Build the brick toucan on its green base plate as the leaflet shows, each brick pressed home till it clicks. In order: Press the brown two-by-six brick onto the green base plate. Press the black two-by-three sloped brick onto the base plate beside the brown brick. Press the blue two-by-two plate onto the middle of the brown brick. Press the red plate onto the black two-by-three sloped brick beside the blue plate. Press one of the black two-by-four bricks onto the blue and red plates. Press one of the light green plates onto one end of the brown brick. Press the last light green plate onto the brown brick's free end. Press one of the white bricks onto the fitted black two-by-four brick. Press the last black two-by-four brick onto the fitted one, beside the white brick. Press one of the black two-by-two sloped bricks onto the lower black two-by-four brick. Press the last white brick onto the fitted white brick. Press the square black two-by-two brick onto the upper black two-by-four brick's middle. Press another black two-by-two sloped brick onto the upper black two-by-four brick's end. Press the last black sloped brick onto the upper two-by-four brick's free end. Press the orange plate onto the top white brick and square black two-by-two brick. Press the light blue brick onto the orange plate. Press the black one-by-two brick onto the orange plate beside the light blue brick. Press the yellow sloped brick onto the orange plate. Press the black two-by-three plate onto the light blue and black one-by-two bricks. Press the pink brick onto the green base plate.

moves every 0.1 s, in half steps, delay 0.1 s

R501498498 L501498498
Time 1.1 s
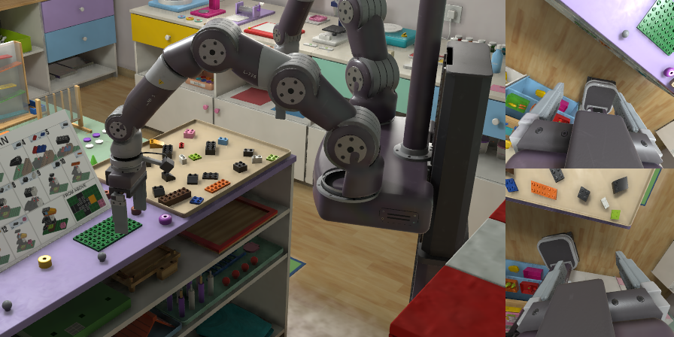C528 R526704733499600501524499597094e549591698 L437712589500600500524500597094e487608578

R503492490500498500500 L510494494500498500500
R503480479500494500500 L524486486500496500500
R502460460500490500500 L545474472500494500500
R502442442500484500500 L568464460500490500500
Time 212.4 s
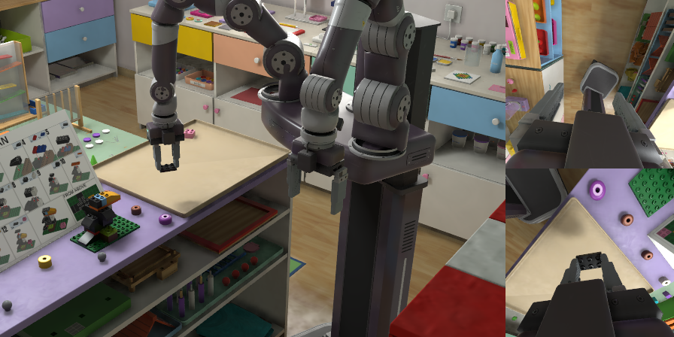C528 R441732693500600500407500463040e458607692 L535683560500600500424500565094e562573597

R436474417499472502500
R438474418497472501500
R438472418497474501500
R437472420499474502500
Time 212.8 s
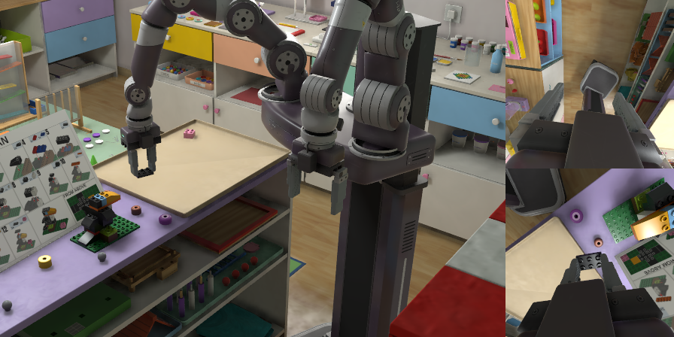C528 R427726674500600501417500444040e458607680 L535683560500600500424500565094e562573597

R437474420499472502500
R438476418499472502500
R442486423499476502500
R450500434499480502500
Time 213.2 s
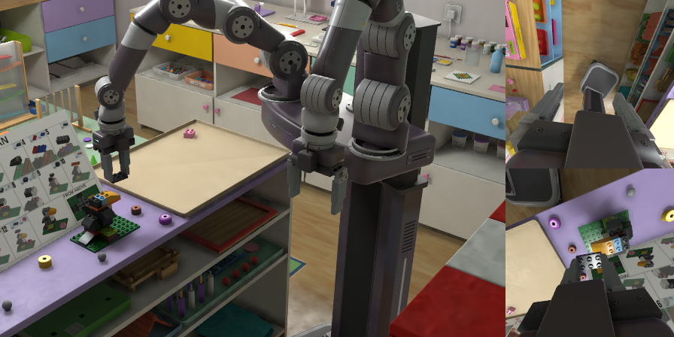C528 R413720656500600501430500428040e457611670 L535683560500600500424500565094e563573597

R467516457497486501500
R486528481497492501500
R496522495
hold
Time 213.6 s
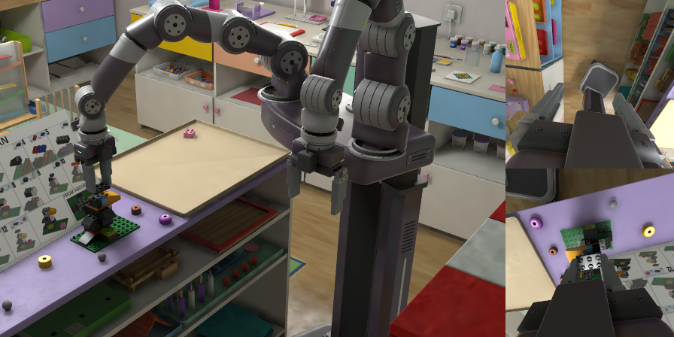C528 R405723646500600500439500421040e454620665 L535683560500600500424500565094e563573597

hold
hold
hold
hold
hold
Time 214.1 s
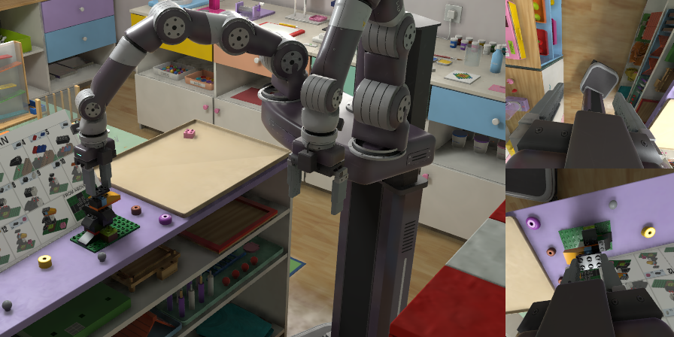C528 R405725646499600500439499421040e454621665 L535683560500600500424500564094e563573597

R503500504
hold
hold
R502500501
R502502501
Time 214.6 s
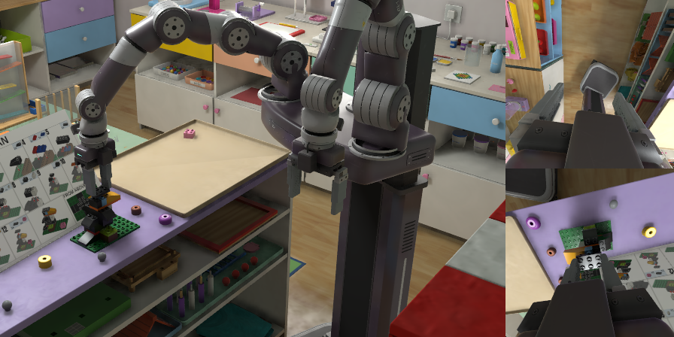C528 R405725646499600500439499421040e454621665 L535683560500600500424500565094e563573597

R502504501
R502506501
R504506500
R504504500
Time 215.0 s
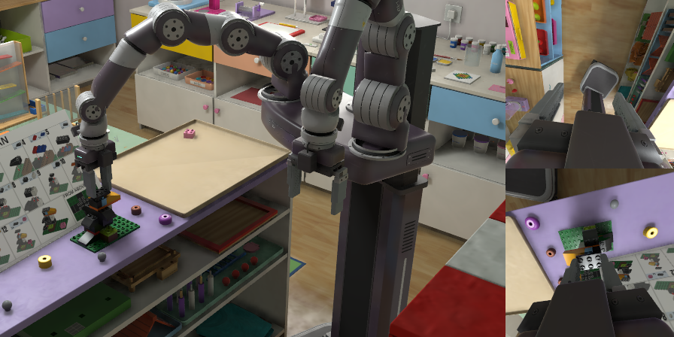C528 R405726646499600500439499421040e453622665 L535683560500600500424500565094e563573597

R501502498
R499500497
R499498502
R499498506
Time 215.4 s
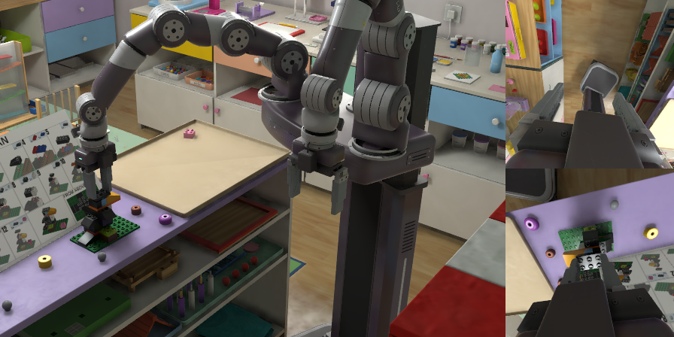C528 R405727646499600500439499421040e453623664 L535683560500600500424500565094e563573597

R503498504
R505498498
R505502498
R502506501
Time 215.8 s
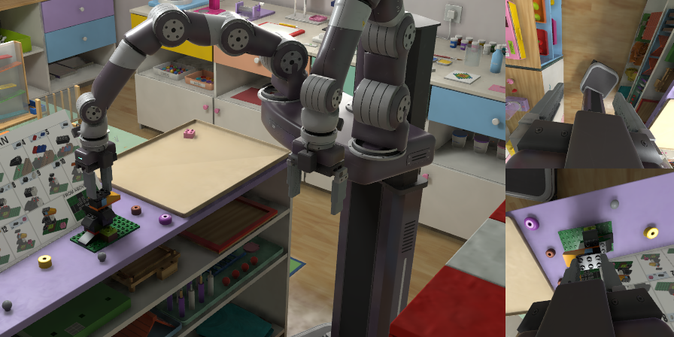C528 R406727646499600500439499421040e453622665 L535683560500600500424500565094e563573597

R502510501
R502514501
R502518501
R502520501
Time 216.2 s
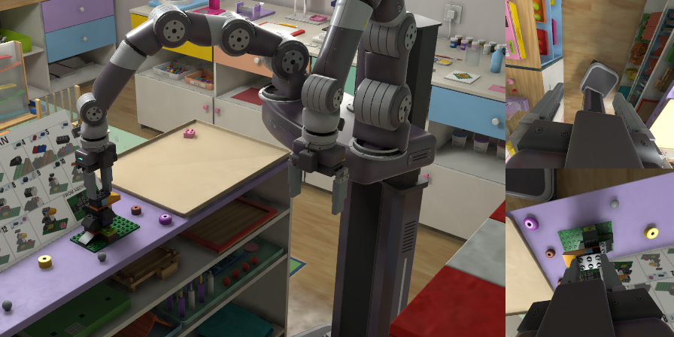C528 R406728646499600500439499421040e453623664 L536683560500600500424500564094e562573597

R502516501
hold
hold
R502506501
R502498501500498500510
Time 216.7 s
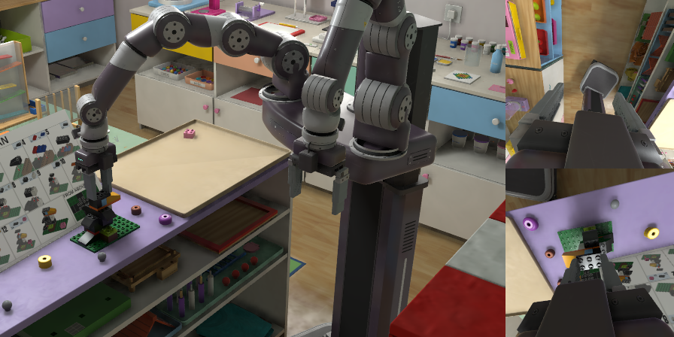C528 R406728646499600500439499421040e453624664 L536683560500600500424500565094e562573596

R502496501500498500508
R502496501500500500500
hold
R504492502
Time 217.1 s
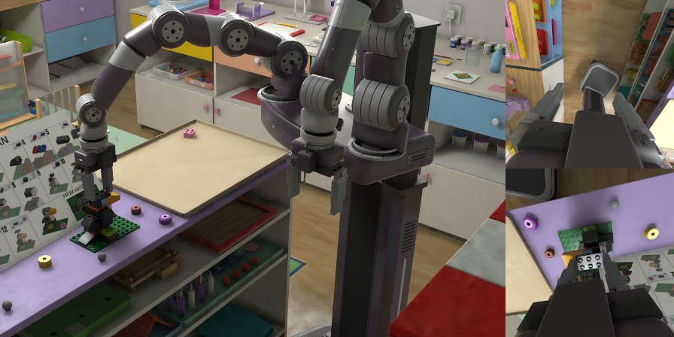C528 R405728646499600500439499420048e453623664 L535683560500600500424500565094e563573597

R502474501
R503456506500502500500
R511454534500506500500
R518464562500512500500
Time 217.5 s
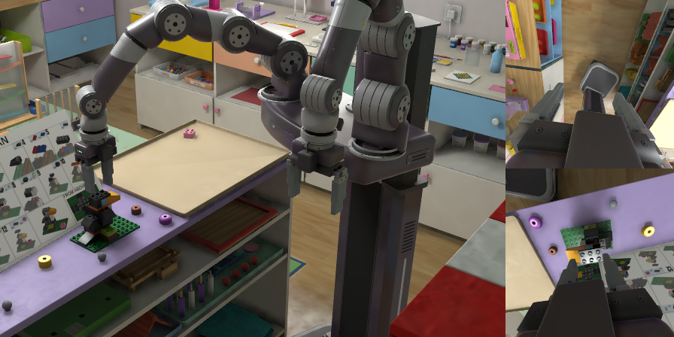C528 R406721647499600500438499421048e454619665 L535683560500600500424500564094e563573597

R525486587501518498500
R529506600501522498500
R530514603501522498500
R530514603501522498482
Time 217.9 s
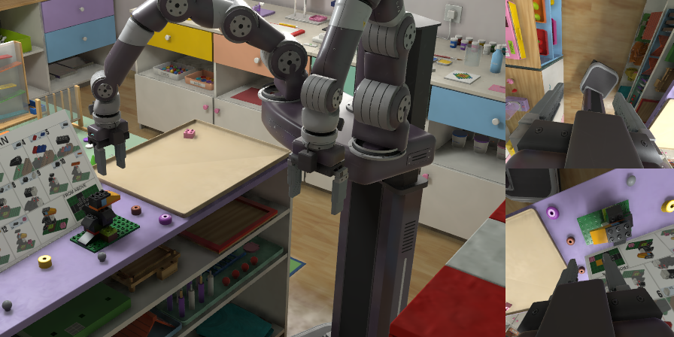C528 R411720667499600500428499431048e456610675 L535683560500600500424500565094e563573597

R532516604500522500500
R532516604500522500500
R530514603501522498500
R532516604503520499500
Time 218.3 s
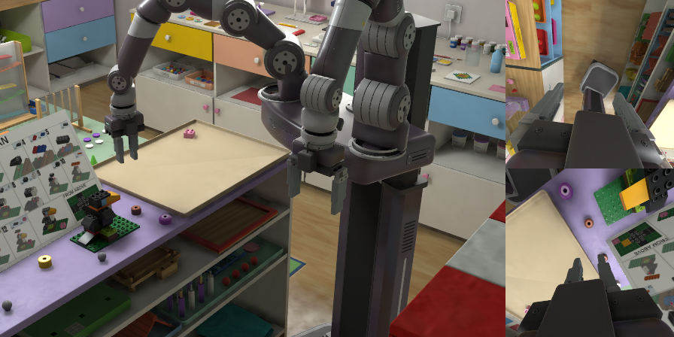C528 R418723690500600499417499444030e456608689 L535683560500600500424500565094e563573597

R529516605502520501500
R532516604502522501500
R530514603502522501500
R529514605501522498500
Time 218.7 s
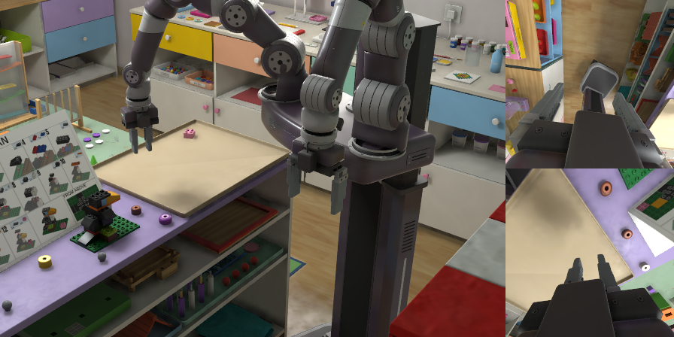C528 R424727713499600499409499458030e457609704 L535683560500600500424500565094e562573597

R530516603501522498500
R530516603502522501500
R532516604502522501500
R530516603503520499500
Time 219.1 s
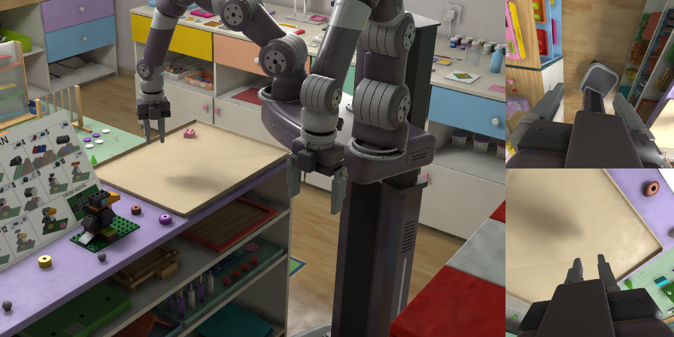C528 R431731736500600499403499474030e460612720 L535683560500600500424500565094e562573597

R530516603503520499500
R529514605502522501500
R529514605502522501500
R530516603503522499500
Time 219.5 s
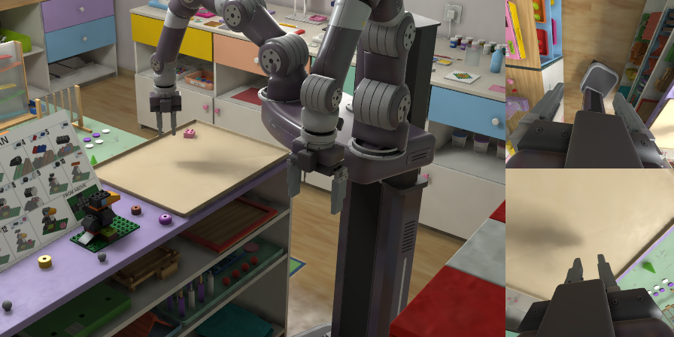C528 R437734759500600499400499490030e465618735 L535683561500600500424500565094e562573597

R530516603503522499500
R529516605502522501500
R529516605502522501500
R528518602503520499500
